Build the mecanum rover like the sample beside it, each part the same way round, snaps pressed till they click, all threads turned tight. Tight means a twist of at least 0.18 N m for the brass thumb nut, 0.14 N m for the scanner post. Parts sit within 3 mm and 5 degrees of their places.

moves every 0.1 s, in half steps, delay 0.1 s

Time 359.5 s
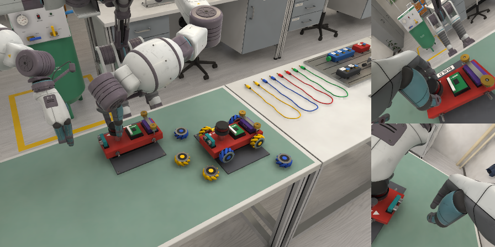C540 R400658428501600501542500409004t521541654i524576655m508554593e286579499 L433664448501600500549499413041t521475653i534414655m508413654e514597504

L502538500
L502538500
L502536498
L502536498
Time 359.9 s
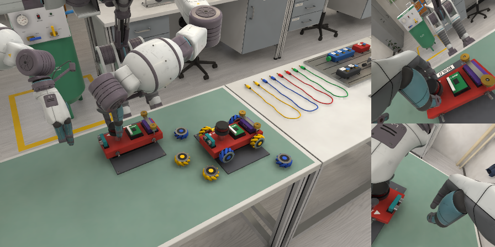C540 R400658429501600501542500409004t521541654i524576655m508554593e286579499 L433664448501600499549499413041t521476653i534415655m508413653e514597504

hold
L502532498
L502512498
L502492498
L502490498
hold
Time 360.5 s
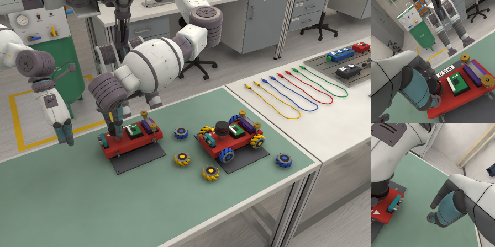C540 R400659428501600501542501409004t521541654i524576655m508554593e285579500 L433664448501600500548499413041t521476653i534414655m508413654e514597504

hold
hold
hold
hold
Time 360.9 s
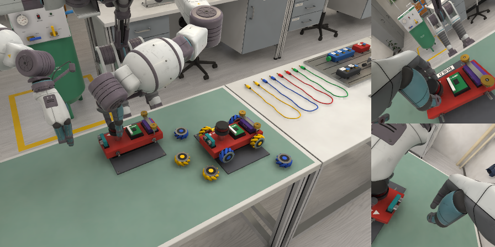C540 R400658428501600501542501409004t521541654i524576655m508554593e286579500 L433663448501600500549500413041t521476653i534414655m508413654e514597504

hold
Rt500496500i500505501m500500503
Rt500482503i499521503m499502519
Rt500463502i505539502m498524547
Rt501456499i509545498m498553556
Rt501462495i509533495m501566541
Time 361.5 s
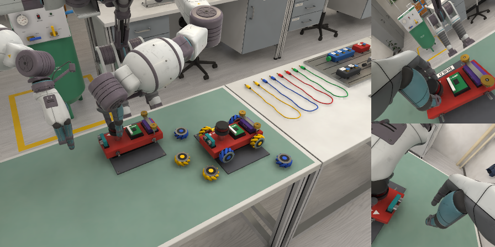C540 R400658428501600501542501409047t521516657i525605659m507563627e286579500 L433663448501600500549500413041t521476653i534414655m508413654e514597504

Ri507518496m503554516
Ri503507498m503531501
Rm501513499
hold
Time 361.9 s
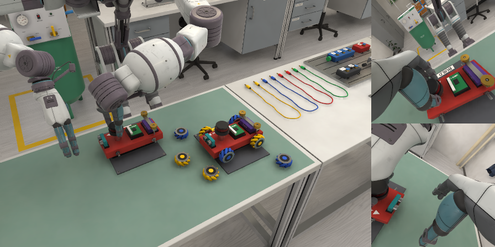C540 R400658428501600501542501409119t522487652i534628654m509628655e286579500 L433663448501600500549500413041t521476653i534414655m508413654e514597504

Rm500501500
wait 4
Lt505452483m500522491
hold
Rt500508502i500499501m500499500 Lt504461489i497521494m500518494
Rt500511502i500495501m500495500 L500496502t501484497i499508498m500507498
Rt500514502i500492501m500492500 L500498502t500501500i500499500m499500500
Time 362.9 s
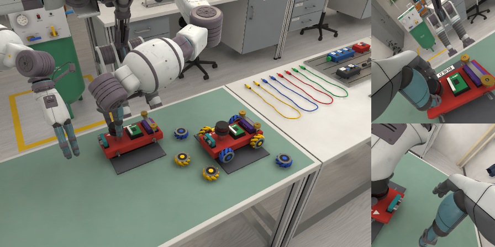C540 R400658428501600501542501409115t522492653i534628654m509629654e286579500 L433663448501600500549500413042t521476653i534414655m508413654e514597504

Rt500512500i500490500m500489500 L500500500m500499500
R504498500t499504500i500490500m500489500 L500500500i500499500
R530494497502496498500t499503500i500490500m500489500 L502502500t500500499i500499500m500499500
R564488492504490492500t500502500i500496500m500495500 L502500500t500501500i500498500m500498500
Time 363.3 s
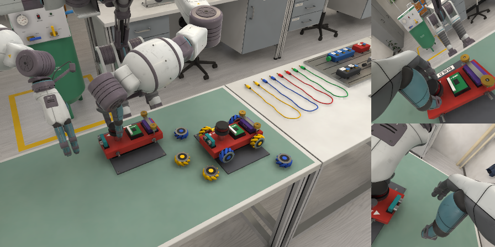C540 R403658428502600502543501410093t521502653i533615655m509615654e287580498 L433663448501600500549499413047t521479653i534412655m508411654e514597504

R592484487504484490500t500503500i500499500m500499500 L506472502498498502500t501503500i500493500m500493500
R609480485506480488500t501514500i500496500m500496500e550546438 L514438504498496504500t501505500i499490500m501489500
R610480487506480488500t500501500i500498500m500498500 L544438515492486514500t501507500i499489499m501488500
R606482487506482488500t500511500i500493500m500493500 L571462528485476524500t500508500i499490499m501489500
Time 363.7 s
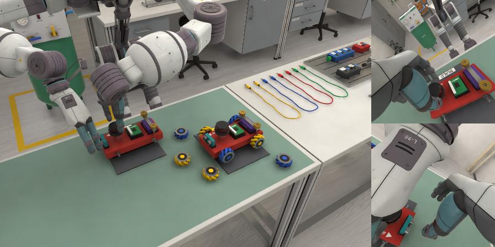C540 R424654425509599507554501416079t522511654i533610655m509611654e297590485 L437654449497600496553498415061t521483653i534403655m509401654e523593507

R604488489508482488500t500494500i500501500m500501500 L595482535481470529500t500509500i500490499m500490500
R606490487508482488500m500501500 L599492535479470529500t500509500i500489500m500489500e653548605
R605494485508482488500 L597500537477470529500t500507500m500493500e636588624
R607498483508482488500 L597506539475468529500m500497500e622610642
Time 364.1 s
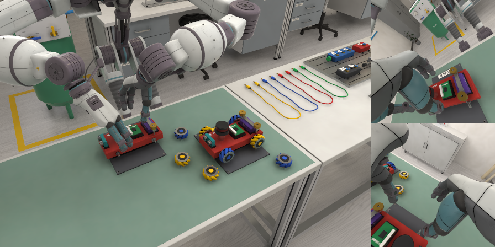C540 R447651423516598515566501425084t522506654i533611655m509611654e312599473 L456651456480595478570498429084t521494653i534390655m509388655e555603529

R611500483508482488500 L601514539473466527500e611594654
R617504486510482488500 L601532539471466525500m500501500
R619508484510480488500e600534451 L595548539469468523500
R617520484510480490500 L585566537471472519500
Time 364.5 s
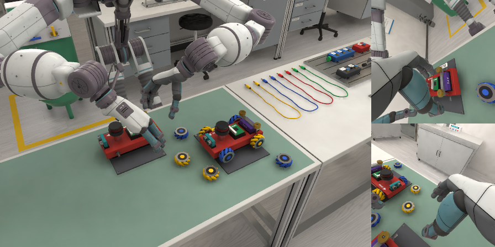C540 R472652420521594526576501435085t522505654i533611655m509611654e332608461 L477657463472583452586500449086t521496653i533389655m509388655e576620563

R615528484510482490500 L573574530474474515500
R611542485510482490500 L561570526478478511500
R607550485510482490500 L545556519484484507500
R605556485510482492500 L524530509490492504500
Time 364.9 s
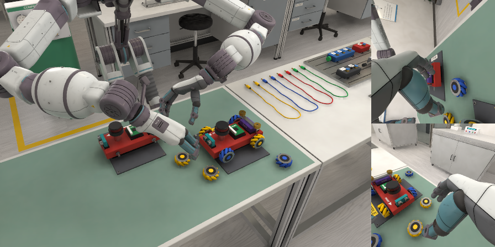C540 R497660417522590537585501447085t522505654i533611655m509611654e357618455 L491670467475571435593500464086t521496653i533389655m509389655e582630588

R601558485510484492500e616538492
R588552487508486494500
R566540488506490496500
R534524495
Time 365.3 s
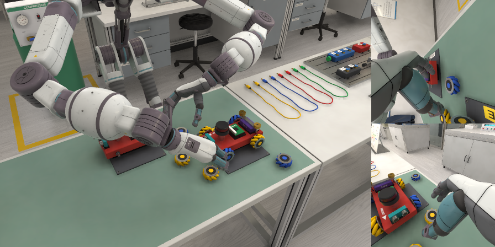C540 R516671415521586546590501457085t522505654i533611655m509611654e380625454 L492671467475570433594500465086t521496653i533389655m509389655e582631590

R508506498
L498498502
hold
R500500500
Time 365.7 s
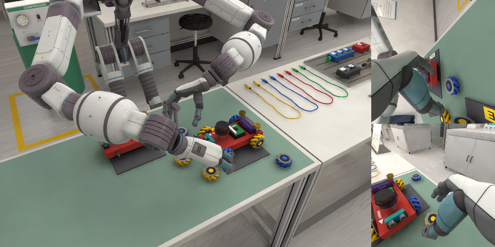C540 R517671415521586546590501457085t522505654i533611655m509611654e381625454 L492671468475570433594500465086t521496653i533389655m509389655e582631590

hold
hold
L500500500
hold
hold
